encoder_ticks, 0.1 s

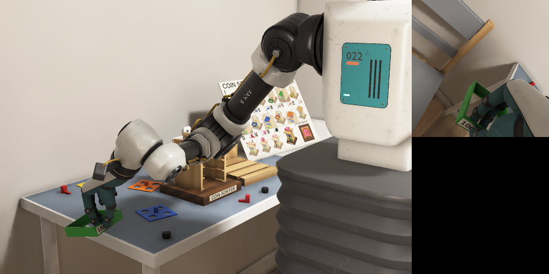R joints -15 44 123 4 -107 89, 298 -471 73, -11 -3 -99, 22 -98 1, 0, tips 15 39 124, 24 54 125, 6 54 125, -10 43 56, -22 42 51. Torso joints 343. Base. Camera 921 359 516, -73 -63 -24, -65 76 -1
1878,2550,3443,2096,836,3066,0,15,39,124,24,54,125,6,54,125,-10,43,56,-22,42,51,343,0,0,2048

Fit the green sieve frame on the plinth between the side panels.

1858,2457,3511,1994,865,2953,0,16,50,120,23,49,123,6,49,123,-10,42,56,-22,42,51,343,0,0,2048
